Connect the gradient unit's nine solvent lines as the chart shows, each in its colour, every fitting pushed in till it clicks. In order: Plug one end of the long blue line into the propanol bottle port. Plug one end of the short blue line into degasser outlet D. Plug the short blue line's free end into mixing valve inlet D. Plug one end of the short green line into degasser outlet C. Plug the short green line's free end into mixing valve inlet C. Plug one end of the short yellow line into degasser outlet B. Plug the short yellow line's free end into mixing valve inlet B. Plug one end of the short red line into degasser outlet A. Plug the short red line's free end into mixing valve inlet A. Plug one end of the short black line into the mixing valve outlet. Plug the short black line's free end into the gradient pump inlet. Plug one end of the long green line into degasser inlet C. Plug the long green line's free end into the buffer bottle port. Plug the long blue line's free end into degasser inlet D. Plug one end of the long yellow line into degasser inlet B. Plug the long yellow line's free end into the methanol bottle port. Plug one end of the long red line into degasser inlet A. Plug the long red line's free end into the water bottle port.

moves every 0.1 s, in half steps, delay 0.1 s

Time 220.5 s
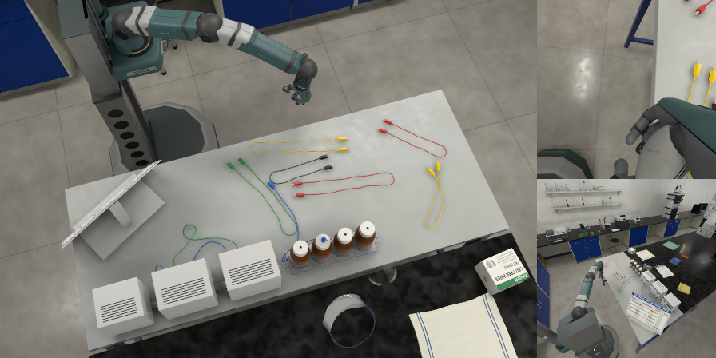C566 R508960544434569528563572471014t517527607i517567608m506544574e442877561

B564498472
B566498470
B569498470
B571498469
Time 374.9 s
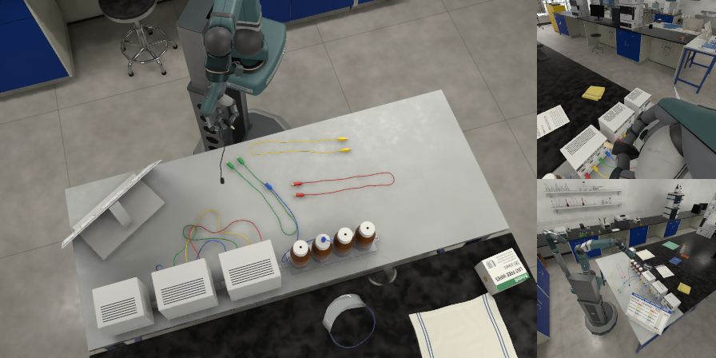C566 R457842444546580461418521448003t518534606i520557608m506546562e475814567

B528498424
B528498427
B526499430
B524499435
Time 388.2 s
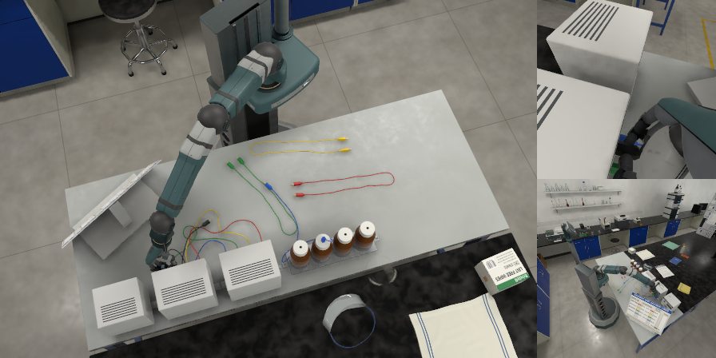C566 R402962374544582464410544491003t515534605i518559608m507545563e446878472

Rt501493500i499506499m500499505
Rt502496500i499506500m500498507
R500500500t502499500i499503500m500498508
Rm500500506
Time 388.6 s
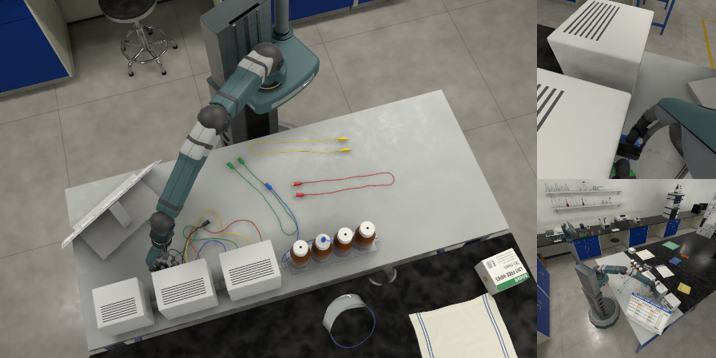C566 R402961374544583464410544491012t516528606i518566607m507543569e446878472

Rt501501500i500499500m500501506
Rm500500504
Rm499501505
hold
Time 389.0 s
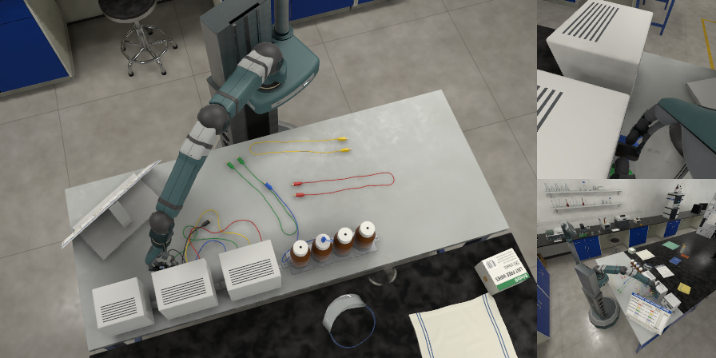C566 R401961374544583464410544491010t517529606i518565607m507543572e446878472

R500500500t500498500i500502500m499501505
R492482508500502500500m500501504
R481466516
R478462521500486508500m501500500
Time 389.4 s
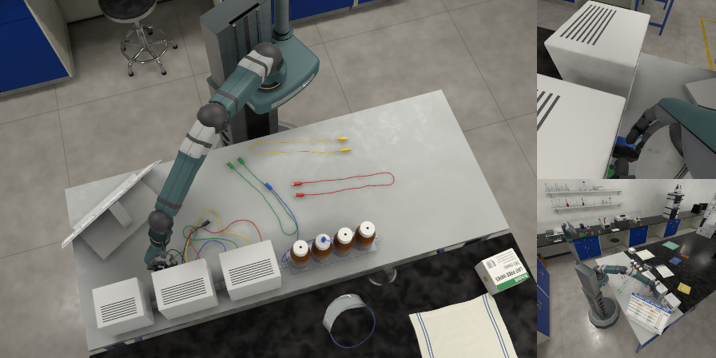C566 R400959375543583464410544492013t517527606i518567607m506544577e446877472

R481474524501468519500m500500498
R486492527501454527500
R489510534502448532500m500500498
R492522535503446534500
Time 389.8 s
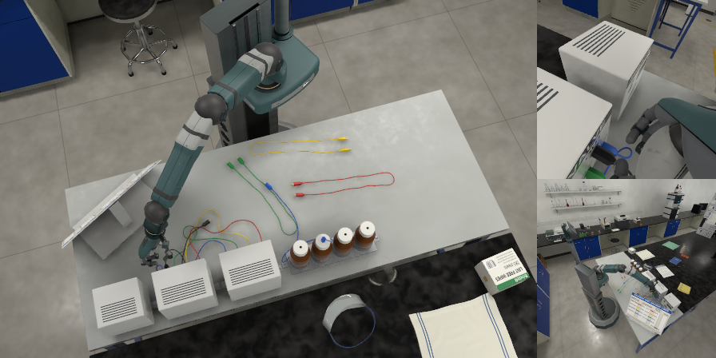C566 R396956382537590476410528466014t517527606i518567607m506544575e445867477

R497528532505446535500
R500530529507448535500
R503530528507450533500
R502526523506456531500
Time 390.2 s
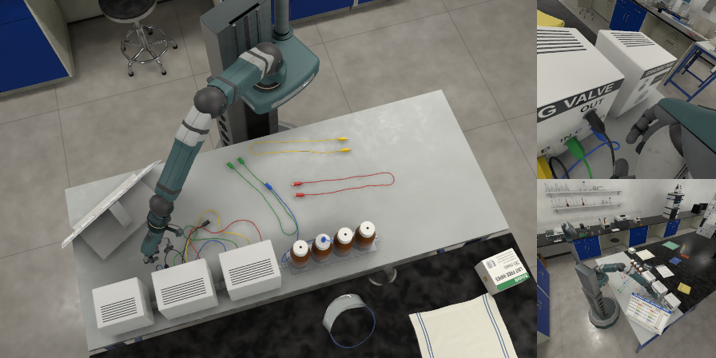C566 R395962388522597490422511438014t517527606i518567607m506544574e445864478

R503524519505464526500
R503516513504478516500
hold
hold
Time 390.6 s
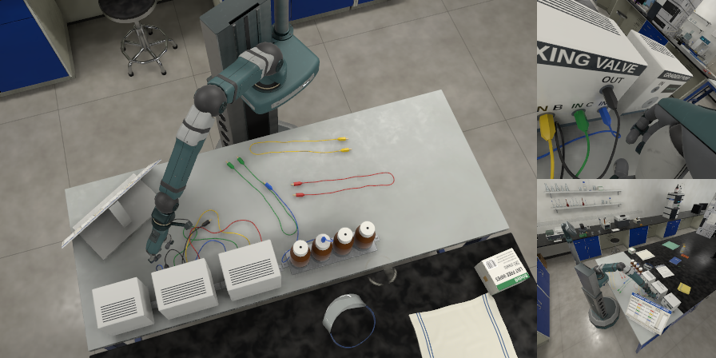C566 R395966392508600496437502423014t517527606i518567607m506544574e445862479

hold
B497500504
B488500514
B476499528
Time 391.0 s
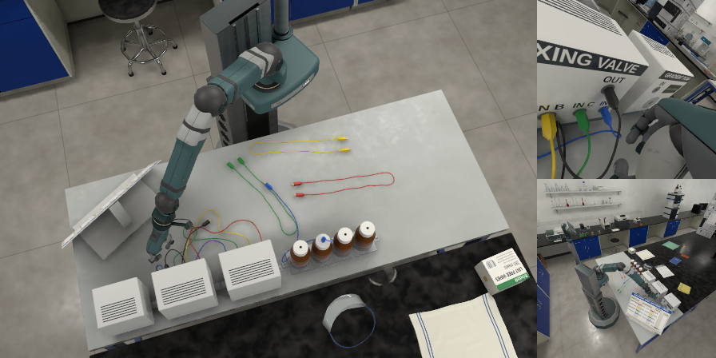C566 R396966392508600497437503422014t517527606i518567607m506544574e445862479

R499498502 B463499543
B452498556
R502500501 B444497566
R502500501 B438496574
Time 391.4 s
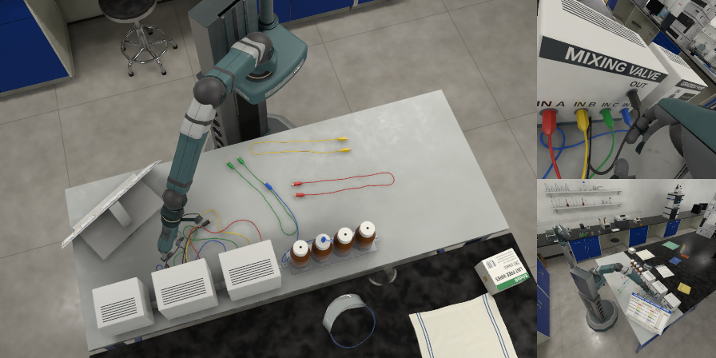C566 R409966395509600498450503414014t517527606i517567607m506544574e444862489

R503500499 B435495577
B434495576
B437496572
B443496564
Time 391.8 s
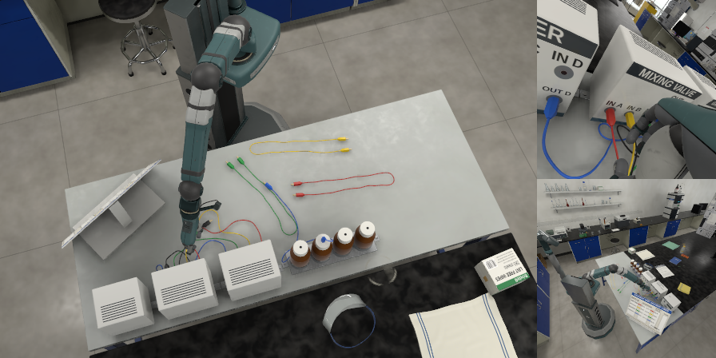C566 R426966403509600500470503405014t517527606i518567607m506544574e439862502

B451497557
R501500498 B461498544
B473499529
R499500499 B487499515
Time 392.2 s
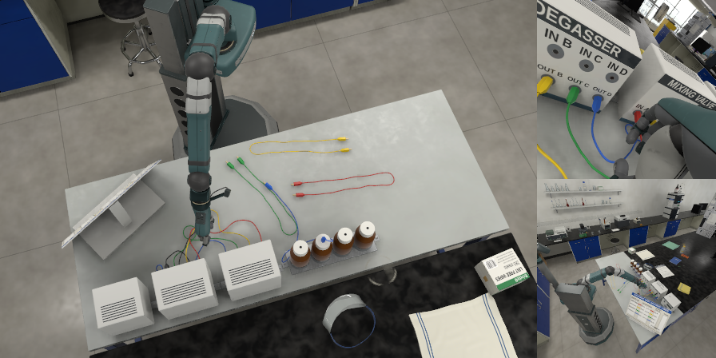C566 R435965409509600501483502402014t517527606i518567607m506544574e436862509

hold
R501502499
hold
hold
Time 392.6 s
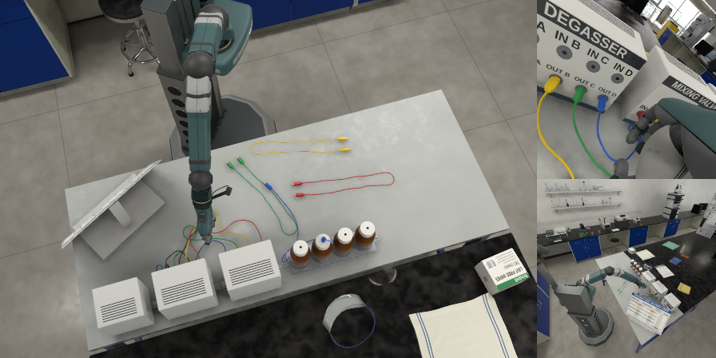C566 R436966410509600501484503401014t517527606i518567607m506544574e435862510

hold
R500500500
hold
hold
hold
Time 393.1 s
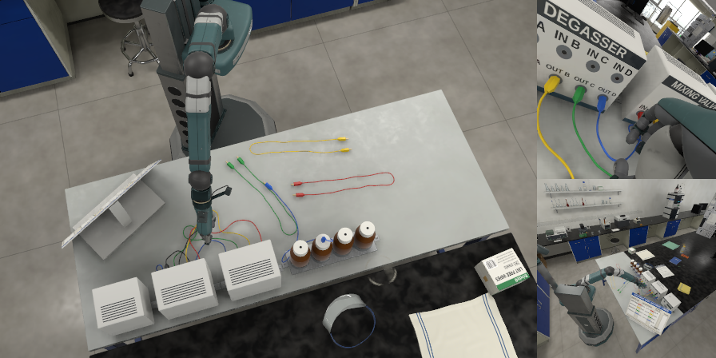C566 R436966410509600501484503401014t517527606i518567607m506544574e435862510

R493502510497486511500
R487502521493472521500
R483504528490462530500
R480508531490458535500
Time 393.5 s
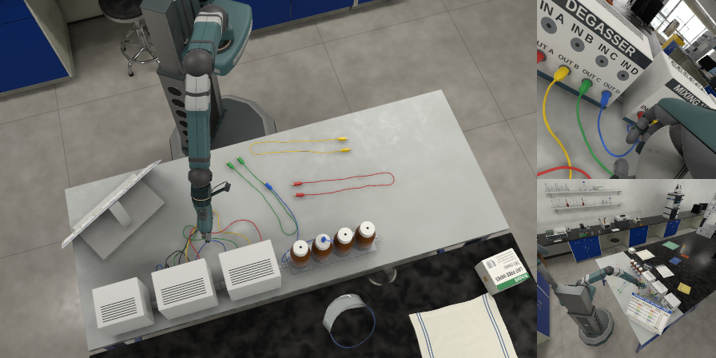C566 R434966412499600498497498400014t517527606i518567607m506544574e435860511

R480512531488456539500
R480516531488456539500
R483520531490458541500
R483526528490460541500
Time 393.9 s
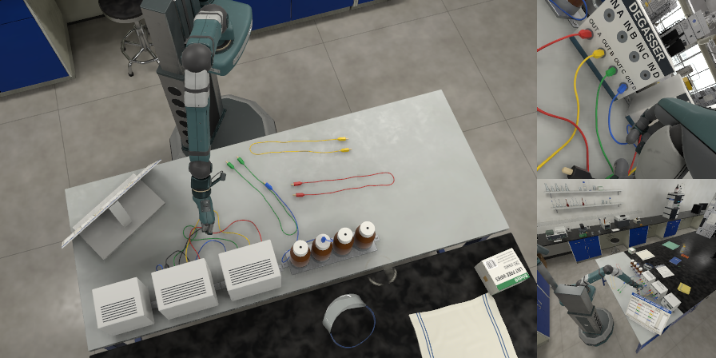C566 R429969418473595485529494405014t517527606i518567607m506544574e434856514

R487528524490464538500
R491532517493468535500
R496536510495476527500
R499538504496484518500
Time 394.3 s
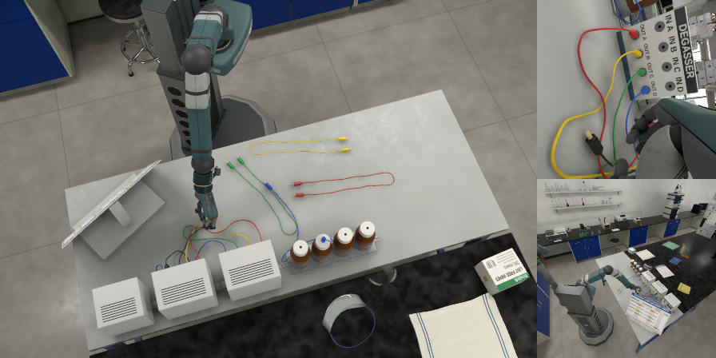C566 R426974422455584470553499415014t517527606i518567607m506544574e434857513

R500524503497492508500
R500508500
R500500500
hold
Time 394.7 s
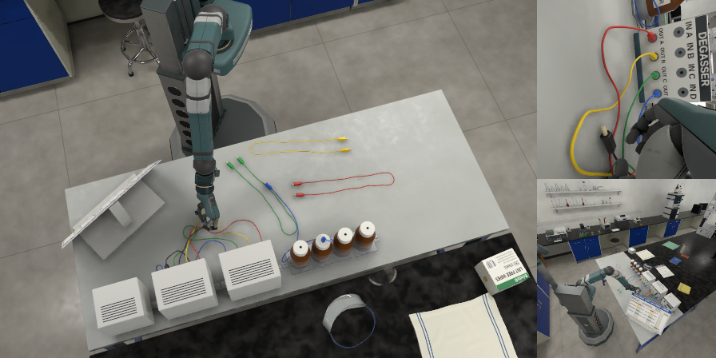C566 R425978422452581467557501418014t517527606i518567607m506544574e434861511

hold
R504508496
R510516493
R509526494
R504530499
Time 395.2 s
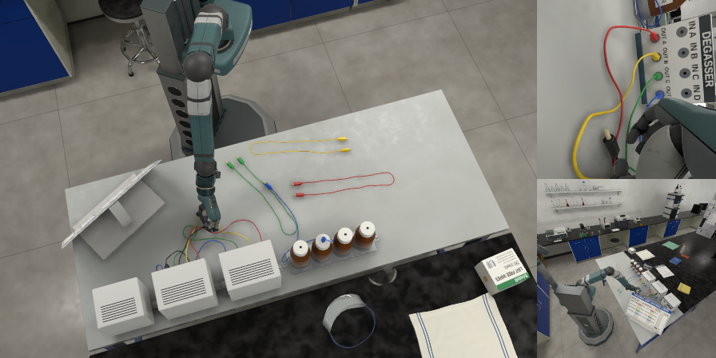C566 R427981421452581467558500418014t517527606i518567607m506544574e435863510

R500528500
R500520500
hold
R500508503500500500500
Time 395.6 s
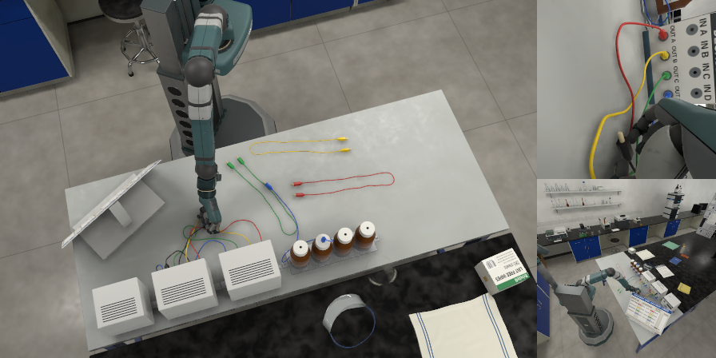C566 R427985421452581466558500418013t517527606i517567607m506544574e435866508

Rt501504501i500496501
hold
hold
Rt501503500i501495500
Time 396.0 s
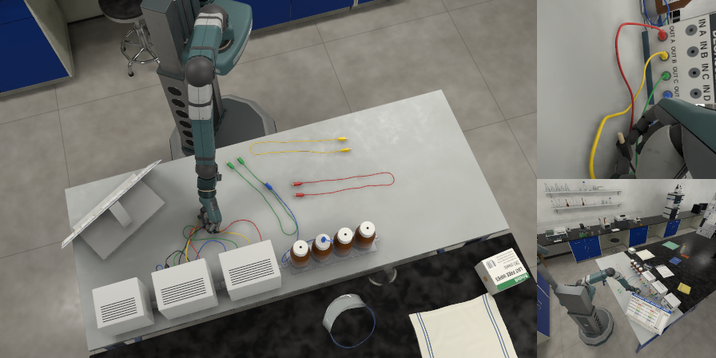C566 R427985421452581466558500418010t517530606i518565607m506544574e435866508

hold
Rt501502500i501496501
Rt500497500i500496501
Rt501498500i500500501
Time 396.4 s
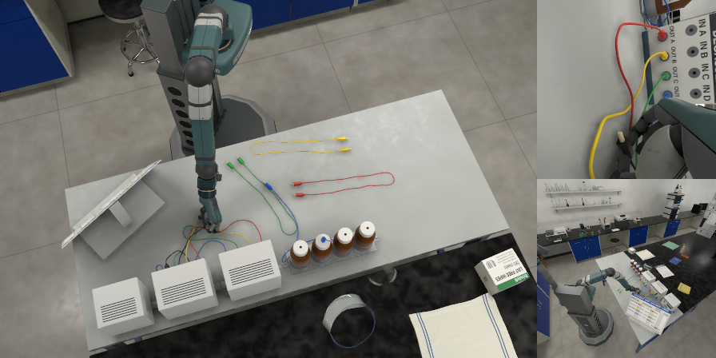C566 R427985421452581466558499418006t517532606i518561607m506544574e435866508

Rt501501499i500498499m500500499
Rt501505499i501497499m500500497
Rt501506498i501495498
Rm500500497
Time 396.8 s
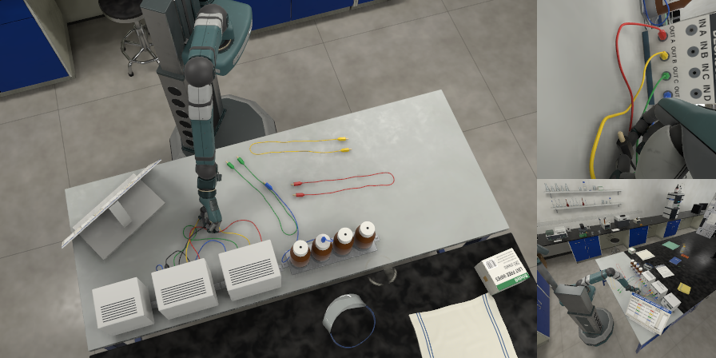C566 R427985421452581466558500418004t517533605i518560606m506544572e435866508

Rm500500497
Rm500500497
Rt501504499i501495499m500500497
R499506501t501506498i501493498m500500497
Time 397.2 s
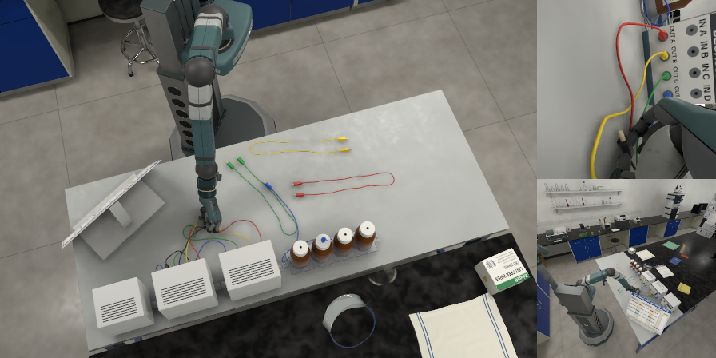C566 R427985421452581466558500418003t517534605i518560606m506544568e435866508

R499498501t502512495i502487495m500500497
R499488501t503519490i504482490m500500497
R499480501t503520489i504482489
R499476501t501516491i503485491m500501498
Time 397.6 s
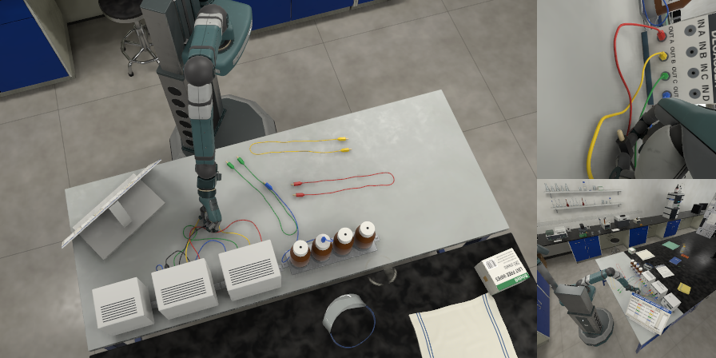C566 R427984421452581466558500418002t518534606i518558607m506544565e435865509

R499478501t500512494i502488494m500501498
R499478499t500508496i501491496m500501498
Ri502491496
R500494500
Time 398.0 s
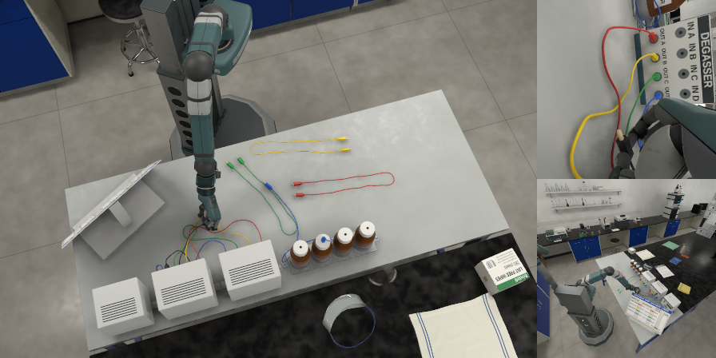C566 R426979421452581466558500418003t518534606i518559607m506545562e435862511

hold
hold
R499486501500504497500
R493472504501508493500
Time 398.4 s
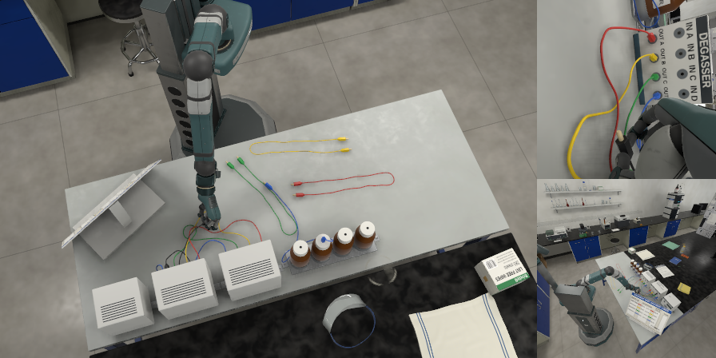C566 R426978421453582467557500418003t518534606i519558607m506545562e435861511

R479466512503516486500
R464468524503524480500
R447476538503534475500
R434488550502542470500
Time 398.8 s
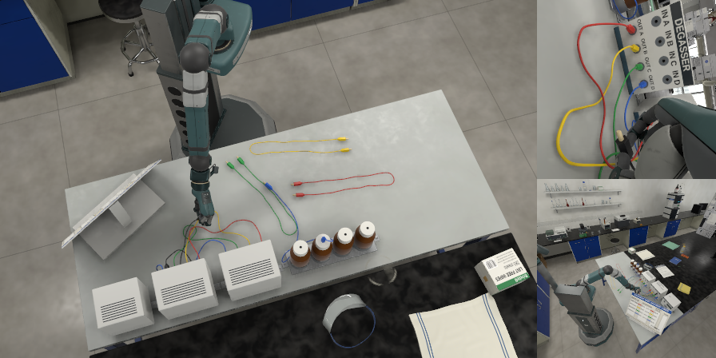C566 R420972426459588476542495410003t518534606i519558607m506545562e431854515

R434504559503544469500
R447518560503540472500t500509495
R487532555502528476500
R526544550502516482500
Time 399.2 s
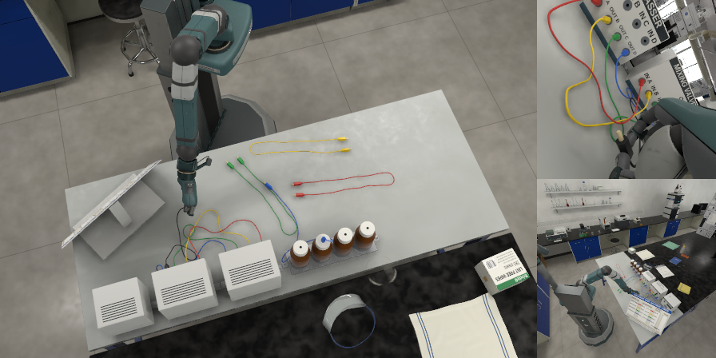C566 R412975439473595486515490402003t518534606i519558607m506545562e426851518

R559546543502500490500
R579538538500488497500
R583524534500484500500
R576514529500486500500
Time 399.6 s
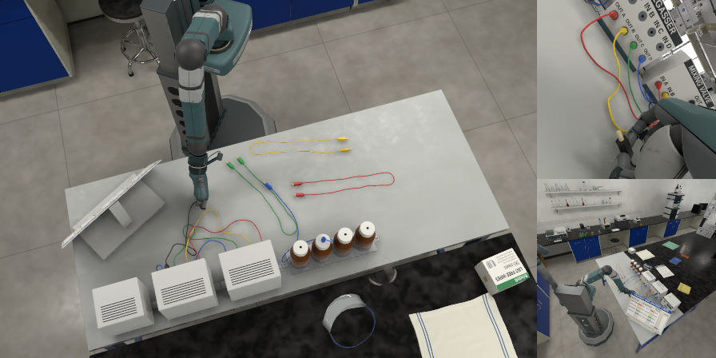C566 R426983447478596486519490402003t518534606i519558607m506545562e432853516

R565508523500488500500t501510495i501490495
R553506520500490500500i501491496
R542506515500492500500
R535506513500494500500
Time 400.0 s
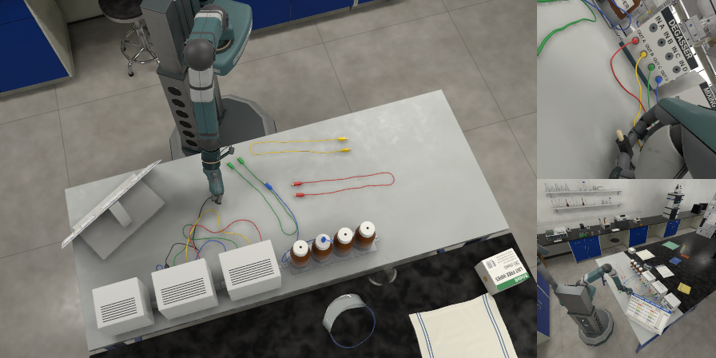C566 R436984451479596484525489404003t518534606i518558607m506545562e436853516

R527506510501494499500
R521504507
R513504504500498500500
R506502503500498500500i502490495
